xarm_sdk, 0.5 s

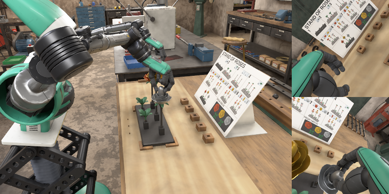R 499 -107 243, 0 1 -100, 97 -24 0, 16, tips 15 31 124, 24 61 126, 6 62 125, -10 42 56, -22 41 51. L 549 319 215, 0 0 -100, -91 41 0, 30, tips 15 -24 124, 23 -69 125, 6 -69 125, -10 -40 66, -21 -39 60. Base. Camera 360 -895 598, 9 89 -44, 99 -12 -4
right.set_servo_cartesian([498.9, -107.5, 242.9, -179.9, -0.8, 76.2])
right.set_gripper_position(141)
right.move_thumb(14.7, 30.9, 124.3)
right.move_index(23.6, 61.4, 125.7)
right.move_middle(5.8, 62.2, 125.1)
right.move_ring(-10.3, 41.6, 56.4)
right.move_little(-21.7, 41.4, 51.3)
left.set_servo_cartesian([549.4, 319.3, 215.2, -179.9, 0.0, -114.1])
left.set_gripper_position(269)
left.move_thumb(15.3, -24.0, 124.1)
left.move_index(23.1, -69.4, 125.3)
left.move_middle(6.2, -69.3, 124.8)
left.move_ring(-9.8, -40.0, 65.8)
left.move_little(-21.1, -38.8, 59.7)
base.move(0.0, 0.0, 0.0)

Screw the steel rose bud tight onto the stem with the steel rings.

right.set_servo_cartesian([499.0, -108.4, 242.5, -180.1, -0.3, 13.4])
right.set_gripper_position(8)
right.move_thumb(16.7, 42.7, 121.3)
right.move_index(22.3, 53.8, 122.9)
right.move_middle(6.0, 57.1, 123.0)
right.move_ring(-10.4, 42.6, 55.9)
right.move_little(-21.0, 40.5, 52.0)
left.set_servo_cartesian([549.8, 319.2, 215.2, -179.9, 0.0, -114.1])
left.set_gripper_position(270)
left.move_thumb(15.2, -24.1, 124.0)
left.move_index(23.0, -68.7, 124.7)
left.move_middle(6.2, -69.4, 124.8)
left.move_ring(-9.8, -40.1, 66.0)
left.move_little(-20.8, -38.8, 59.7)
base.move(-0.1, 0.0, 0.0)
